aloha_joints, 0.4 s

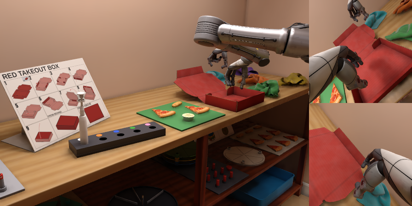R joints 66 72 -70 115 48 -54 59, 704 -272 1027, 13 -1 -99, 97 22 13, 32, tips 14 17 124, 16 84 125, 7 47 81, -11 44 72. L joints 92 37 -96 137 42 -79 108, 483 -51 992, 1 0 -100, -93 36 0, 50, tips 13 -18 134, 25 -84 136, 6 -84 135, -11 -84 131. Torso joints 728. Base. Camera -83 1408 1360, 57 -77 -30, -80 -60 0
[1.611, 0.650, -1.670, 2.385, 0.730, -1.371, 1.883, 0.48, 0.013, -0.018, 0.134, 0.025, -0.084, 0.136, 0.006, -0.084, 0.135, -0.011, -0.084, 0.131, 1.160, 1.251, -1.228, 1.999, 0.840, -0.942, 1.035, 0.31, 0.014, 0.017, 0.124, 0.016, 0.084, 0.125, 0.007, 0.047, 0.081, -0.011, 0.044, 0.072, 0.728, 0.000, 0.000, 0.000]

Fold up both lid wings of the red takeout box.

[1.610, 0.787, -1.667, 2.164, 0.785, -1.018, 1.515, 0.49, 0.013, -0.017, 0.134, 0.025, -0.084, 0.136, 0.006, -0.085, 0.135, -0.011, -0.085, 0.131, 1.149, 1.336, -1.232, 2.013, 1.003, -0.878, 0.903, 0.31, 0.015, 0.017, 0.123, 0.016, 0.084, 0.125, 0.007, 0.047, 0.080, -0.011, 0.044, 0.072, 0.728, 0.000, 0.000, 0.000]
